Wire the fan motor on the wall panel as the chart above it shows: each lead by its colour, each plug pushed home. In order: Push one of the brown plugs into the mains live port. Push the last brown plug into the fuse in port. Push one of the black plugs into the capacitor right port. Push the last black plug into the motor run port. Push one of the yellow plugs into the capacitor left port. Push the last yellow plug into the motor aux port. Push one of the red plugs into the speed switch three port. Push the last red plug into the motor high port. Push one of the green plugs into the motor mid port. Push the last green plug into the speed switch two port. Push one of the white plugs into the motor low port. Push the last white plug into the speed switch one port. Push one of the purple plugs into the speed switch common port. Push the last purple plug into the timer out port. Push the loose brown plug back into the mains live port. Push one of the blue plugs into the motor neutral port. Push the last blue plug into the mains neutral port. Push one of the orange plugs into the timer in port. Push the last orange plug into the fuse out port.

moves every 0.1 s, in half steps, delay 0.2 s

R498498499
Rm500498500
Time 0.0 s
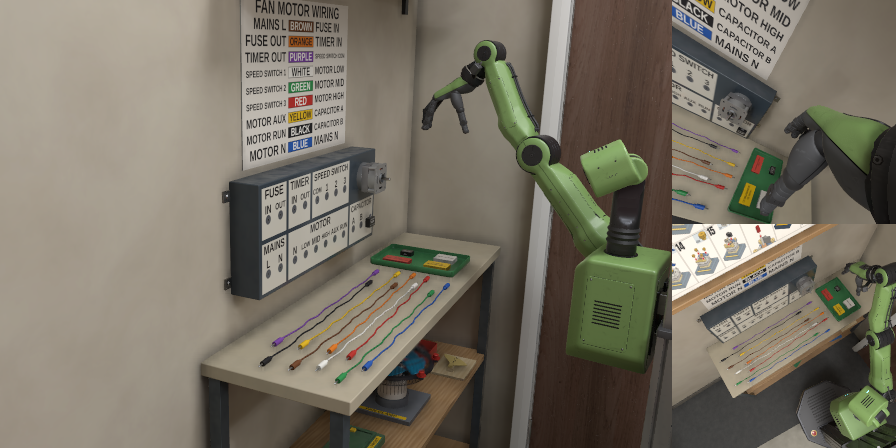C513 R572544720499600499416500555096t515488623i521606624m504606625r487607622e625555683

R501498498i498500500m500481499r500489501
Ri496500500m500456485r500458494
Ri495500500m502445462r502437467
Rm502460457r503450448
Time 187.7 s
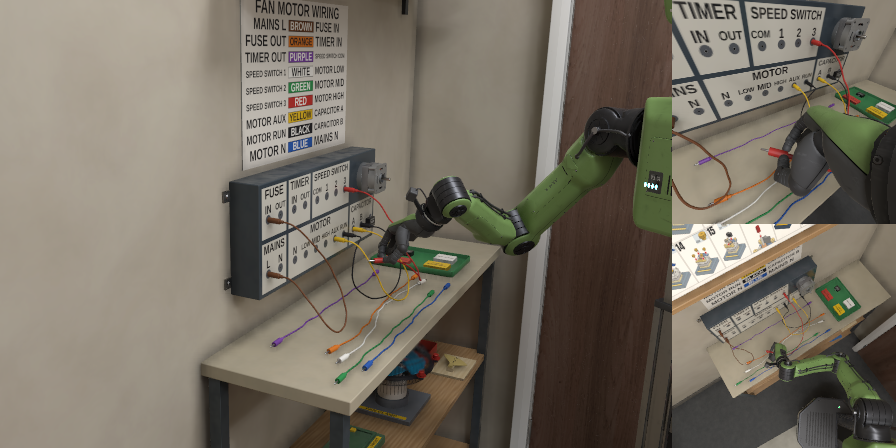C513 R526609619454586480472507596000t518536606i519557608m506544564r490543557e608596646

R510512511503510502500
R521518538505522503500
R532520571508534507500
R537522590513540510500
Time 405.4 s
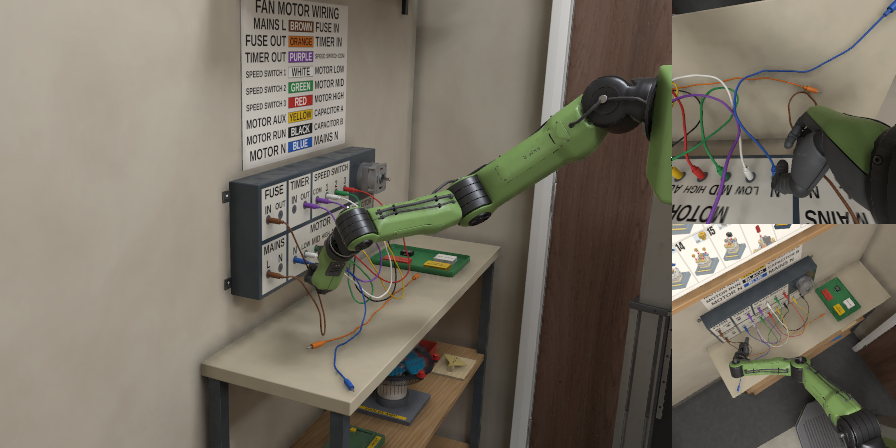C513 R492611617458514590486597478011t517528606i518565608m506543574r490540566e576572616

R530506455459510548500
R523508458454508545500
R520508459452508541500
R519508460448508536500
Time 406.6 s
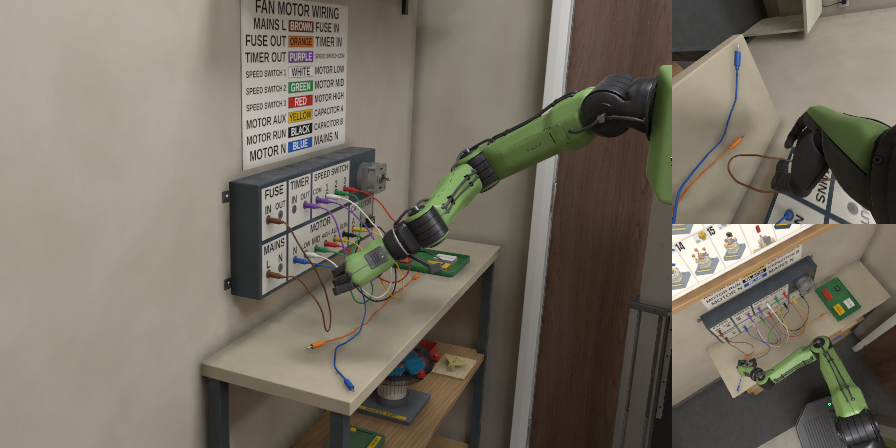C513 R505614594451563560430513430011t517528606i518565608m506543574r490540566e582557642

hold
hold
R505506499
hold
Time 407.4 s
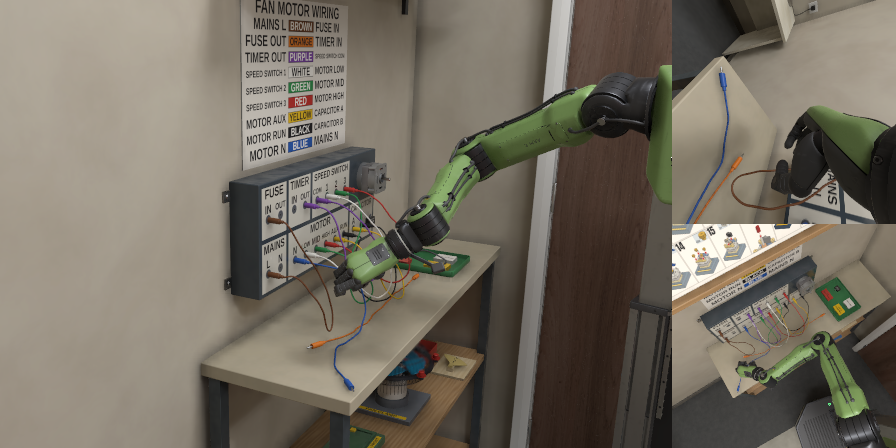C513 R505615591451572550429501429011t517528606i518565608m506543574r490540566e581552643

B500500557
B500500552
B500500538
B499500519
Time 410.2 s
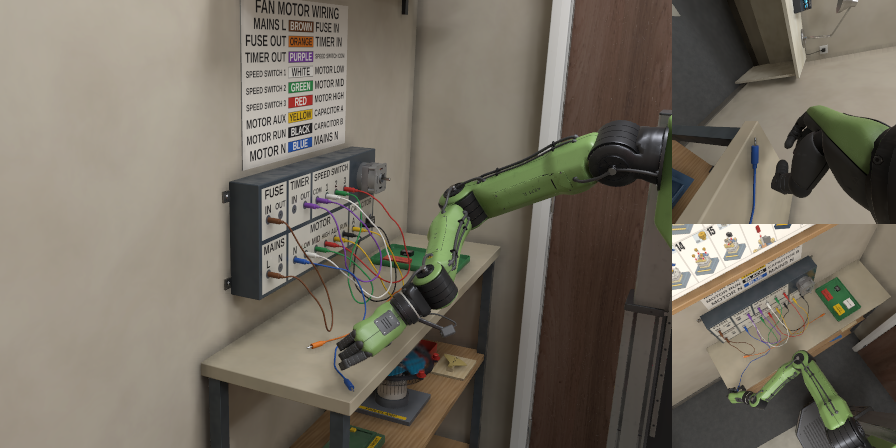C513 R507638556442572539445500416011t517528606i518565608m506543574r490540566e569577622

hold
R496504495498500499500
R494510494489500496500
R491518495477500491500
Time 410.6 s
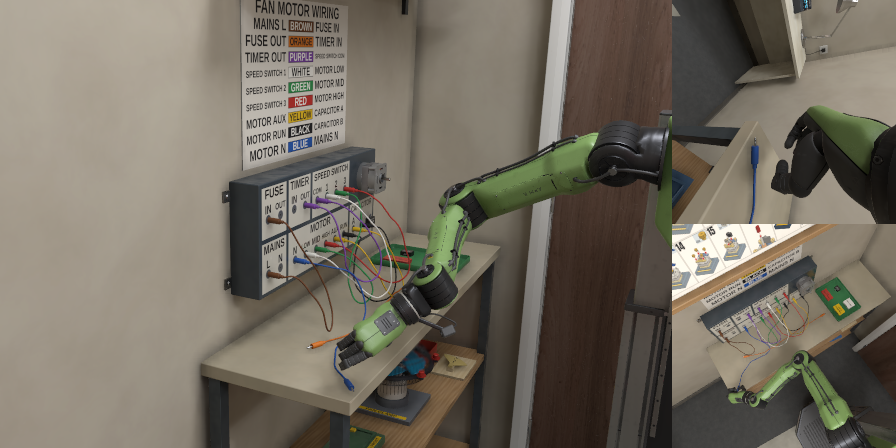C513 R507638556442572539445500416011t517528606i518565608m506543574r490540566e570577622

R489520496465502484500
R487520495461502476500
R487514495463504473500
R488508493467506469500
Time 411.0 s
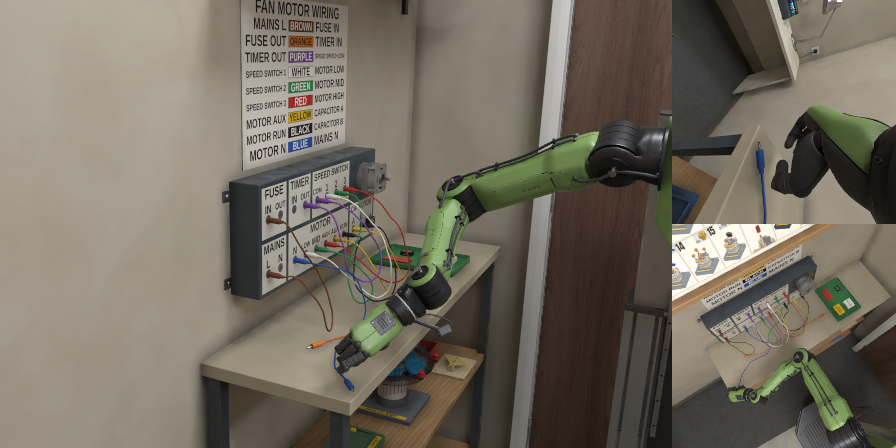C513 R506642556449582524444489418011t517528606i518565608m506543574r490540566e566567624

R492506490469508465500
R493506489470512461500
R496508488470516454500
R499508490469520451500
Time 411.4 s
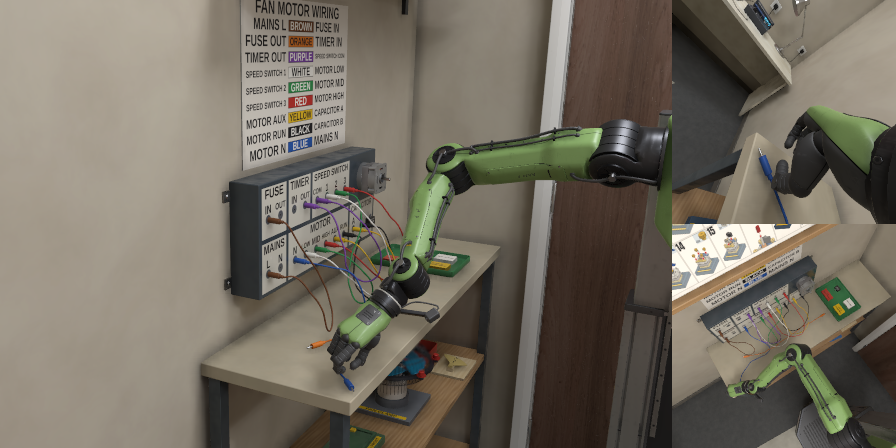C513 R505643556467594506439483423011t517528606i518565608m506543574r490540566e560554621

R501510494468522448500
R505506499465524446500
R507502509466524444500
R506500517469526446500
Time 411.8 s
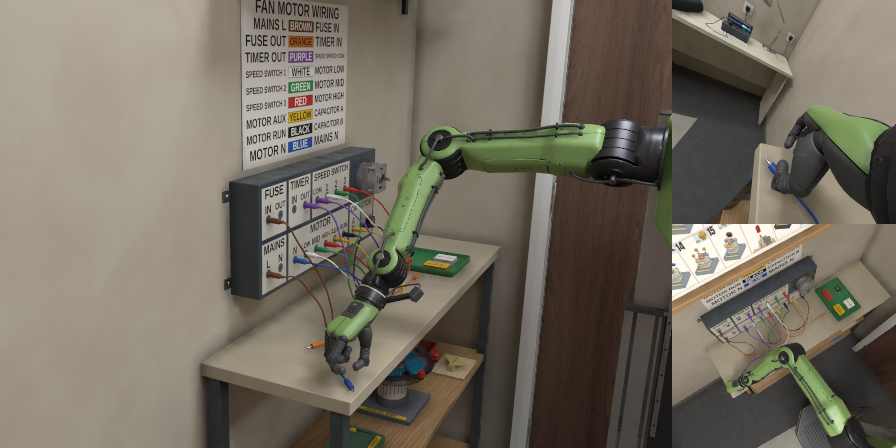C513 R507643554500599485424490436011t517528606i518565608m506543574r490540566e556546616

R499506525473528456500
R492514528479530469500
R491522515491524488500
R494526499502516504500
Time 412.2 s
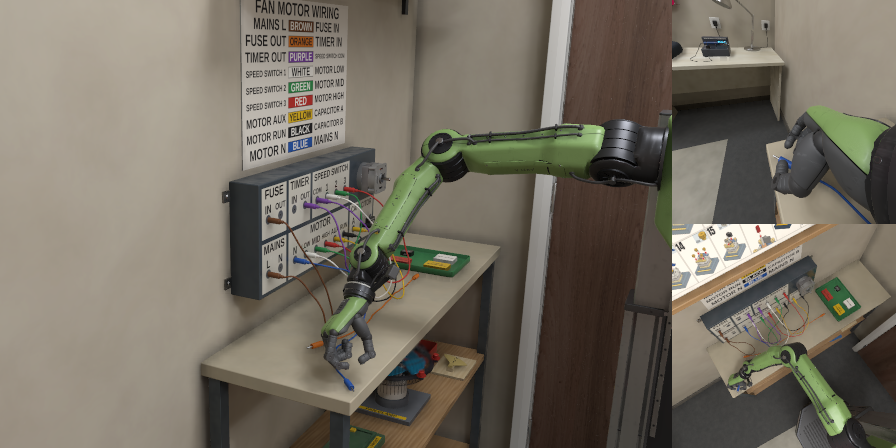C513 R510641557530586459413508452011t517528606i518565608m506543574r490540566e558549618

R496520491
hold
hold
hold
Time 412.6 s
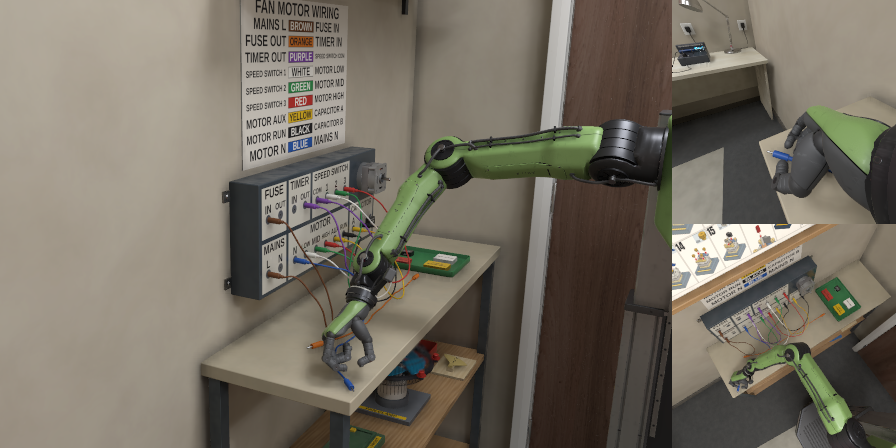C513 R510644559527584453407510463011t517528606i518565608m506543574r490540566e560552621

hold
R486516489503506514500
R479524485503514525500
R485532486502516524500
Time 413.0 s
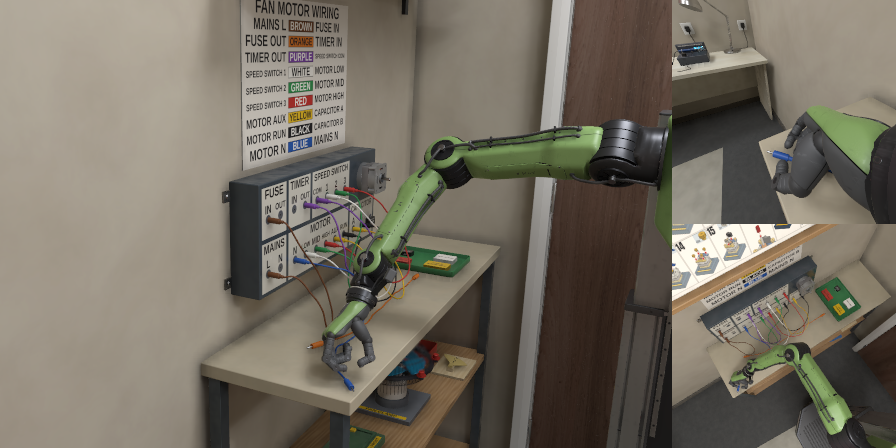C513 R510644559527584453407509463011t517528606i518565608m506543574r490540566e560552621

R495540490499512518500
R497540493497508512500
R494536494497506510500
R491524495497504505500
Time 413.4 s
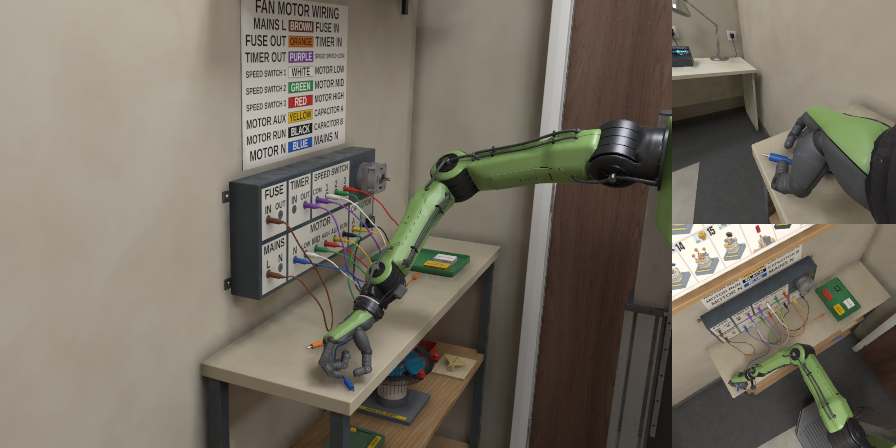C513 R507649558509588452404495472011t517528606i518565608m506543574r490540566e565562626

Rt499503501i500496500
Rt498503501i500495500
Rt499503502
Ri501495500
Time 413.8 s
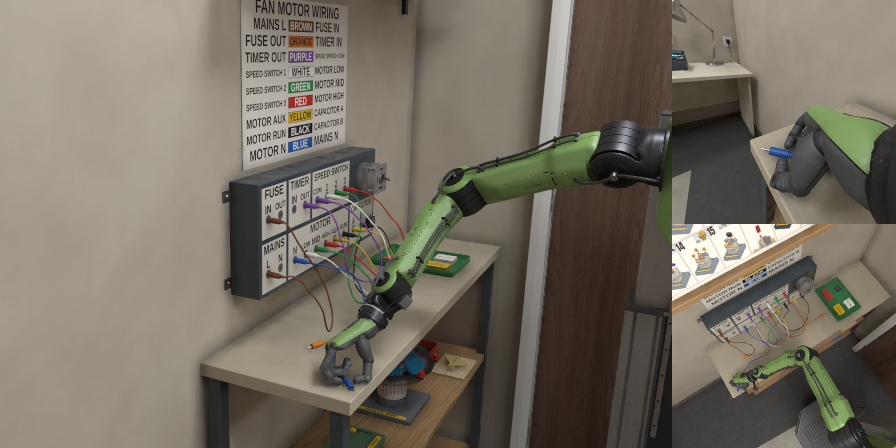C513 R507652558504587451404490475008t519530605i518563608m506543574r490540566e569569627

Rt498502502i500495500
Rt498502501i501495500
Rt498503501i501495500
Rt498499501i500498499
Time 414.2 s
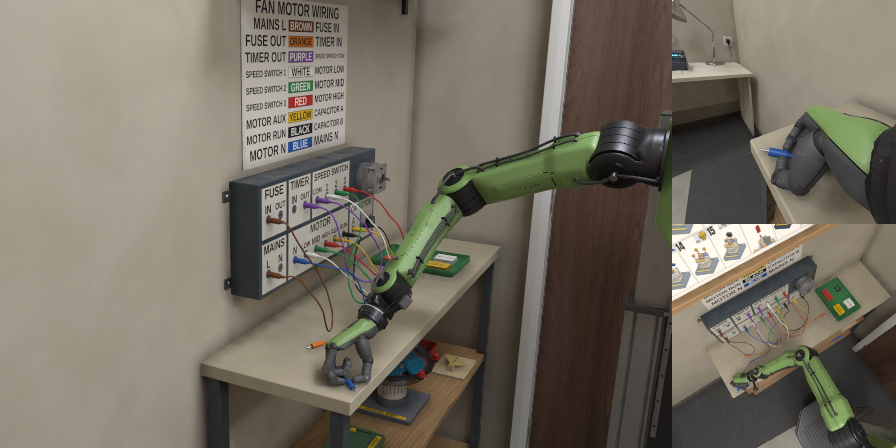C513 R507652558504587451404490475003t520533605i518558608m506543574r490540566e569569627

Rt499504499i501495497m500500499r500500498
R493516496t499507498i501492495m500500497r500500497
R493512496t499508497i502491495r500500497
R493498496502498497500m500500497r500500497
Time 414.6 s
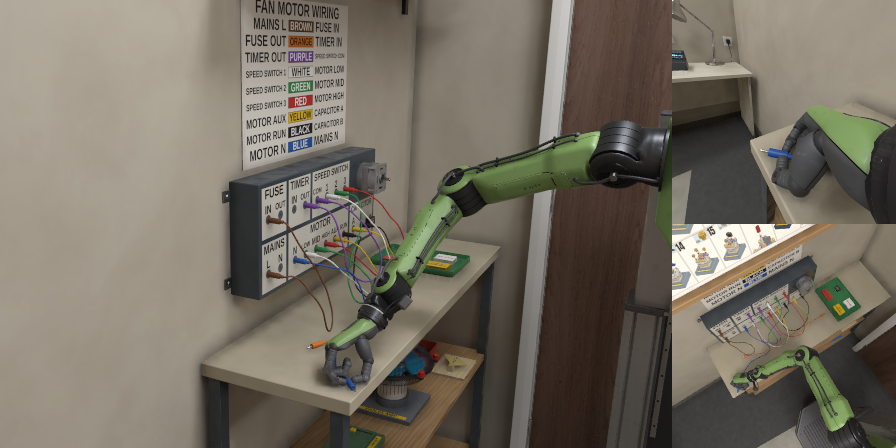C513 R507652558504587451404490475001t520534605i519556608m506543574r490540565e569569627

R491486495505494491500m500500497r500500497
R492476490504490489500t499506497i500493496m500500497r500500497
R493476489503492488500t500504499i500495498m500500497r500500497
R489486479500504496500t500503499i500496498m500500497r500501497
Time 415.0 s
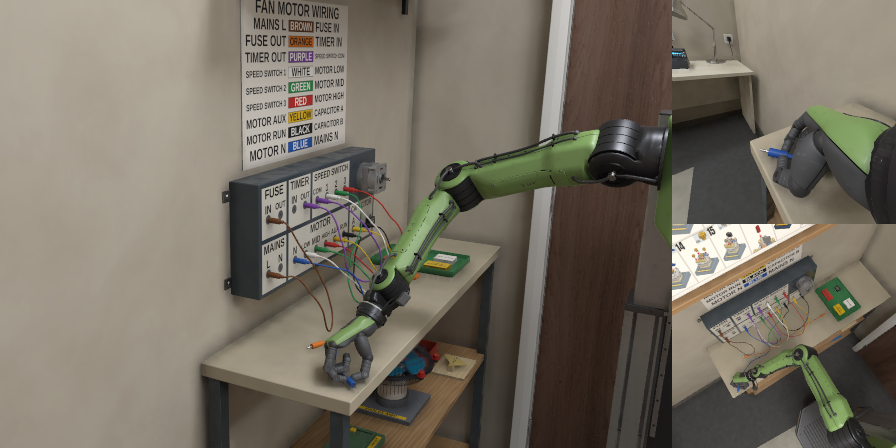C513 R507650558507587452404493473000t518534606i520555608m506543570r490540561e566564626

R484498472499518509500m500500497
R479502469501528514500m500501498r500501499
R475498471501534517500r500502499
R471492475503538518500
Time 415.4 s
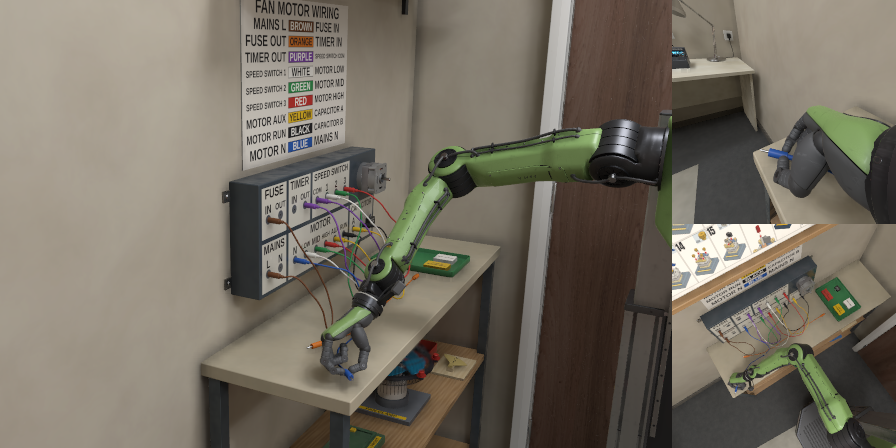C513 R505646556508588452403495476000t518534606i519555608m506543566r490541558e563559624

R464486483504544516500
R453484497506552517500
R445484506510558515500t500504498
R446482500513560510500t500505497i501495497m500501499
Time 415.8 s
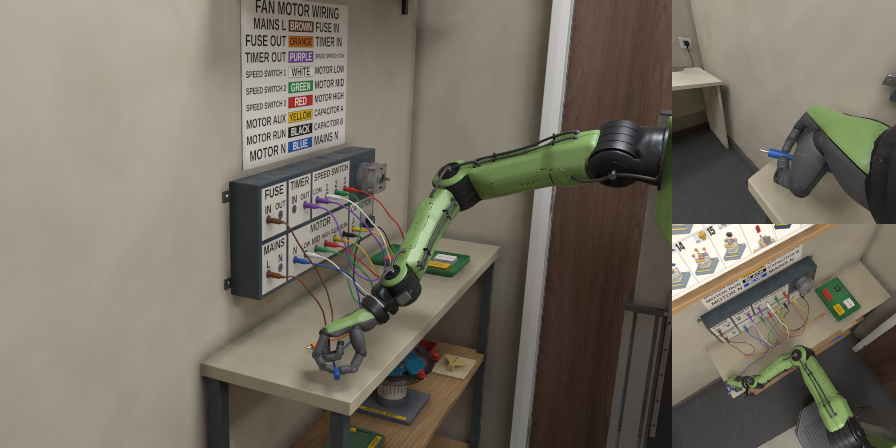C513 R499643553483588455402483504001t518534606i519555608m506544565r490543557e566567624

R451474492515560502500i501494497
R457456490515560495500t500506496r500500499
R461436495511562490500t500507496i501493496m500500499
R468422506507564485500t501508496i502492495
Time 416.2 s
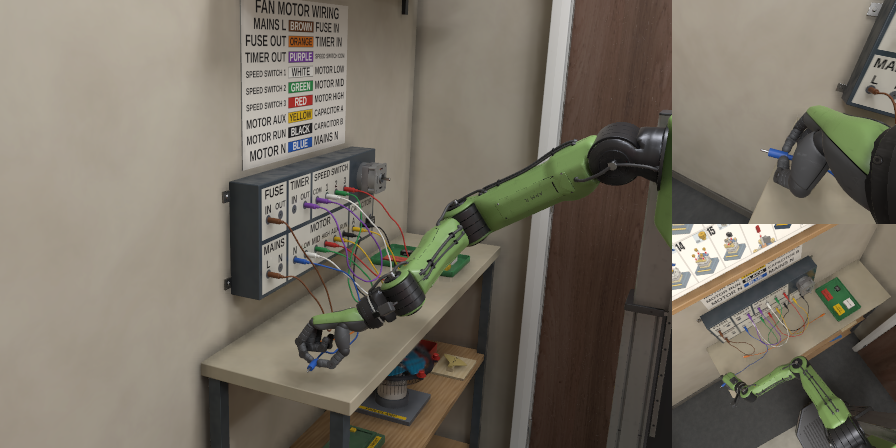C513 R489639554462589475413475543001t518534606i519555608m506545564r490543557e570586613

R477414519503566483500
R485410528498566485500
R487408534491564492500t500508496
R484404535486560508500
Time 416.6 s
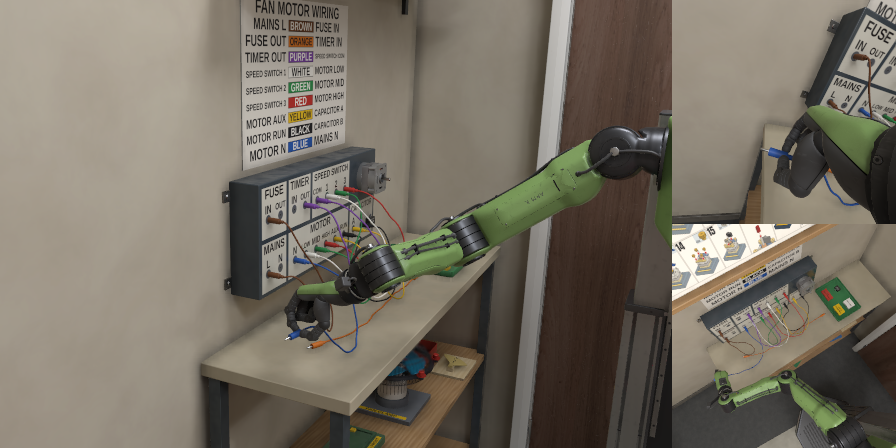C513 R483623557466594497439480577000t518535606i519555608m506545563r490543556e564588594

R479398534482556522500
R476396525477550535500
R473396514474544543500
R476402502473536549500
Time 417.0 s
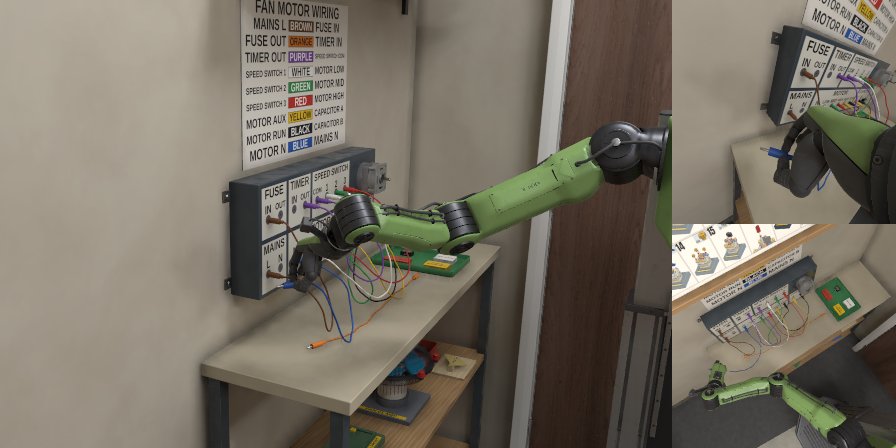C513 R480598567459591501483491598000t518535606i520555608m506545563r490543556e556576587

R482418487471530552500
R504452465471522552500
R527488447472514551500
R550526432475504541500t500506496i500493496
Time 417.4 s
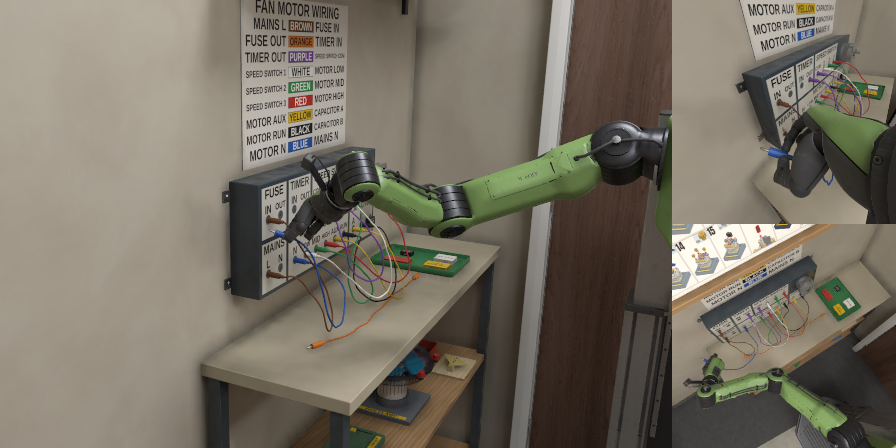C513 R476580568433574498507508599000t518535606i520555608m506545563r490543556e554571589

R561550429477496531500t500507496
R558556442482492517500t501508496i501492496
R547550456489492507500
R526532469
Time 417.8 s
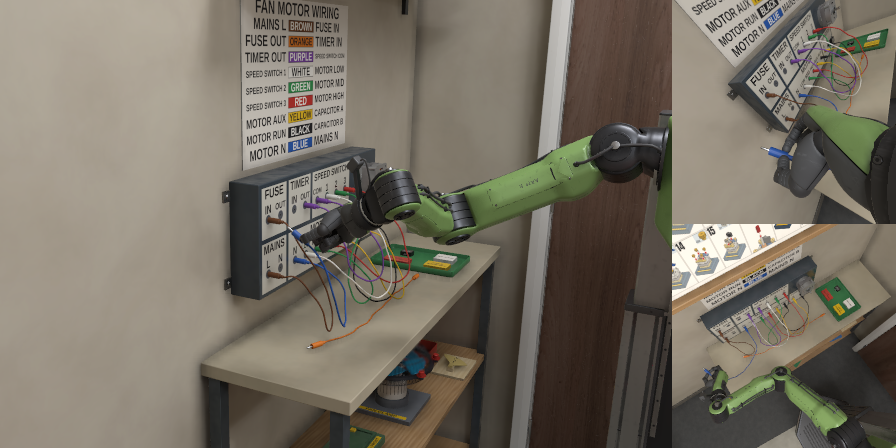C513 R487583556412546489504531595000t518535606i519555608m506545563r490543556e559580596

R507516481498498499500t500506497i501493496
Rt500503498i500496497
Ri500496498
Rm500500501r500500501
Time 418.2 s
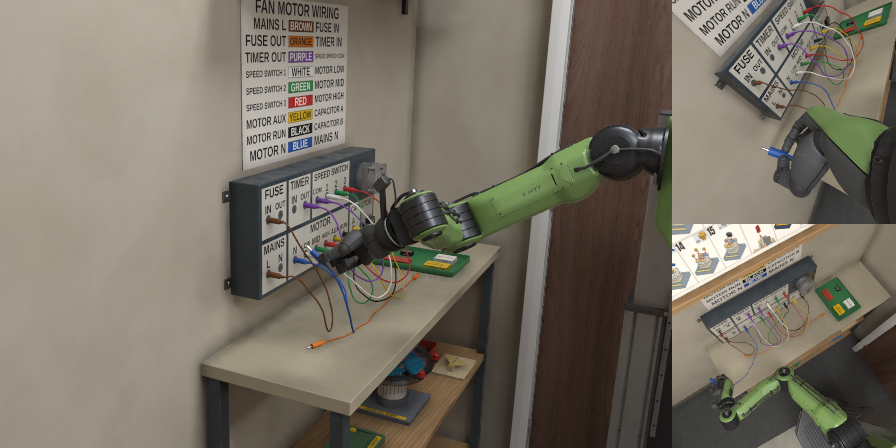C513 R492588553412544484501535594000t518535606i519555608m506545563r490543556e561582596

Ri501496498
hold
R502506489504496500500
R509508496515488502500
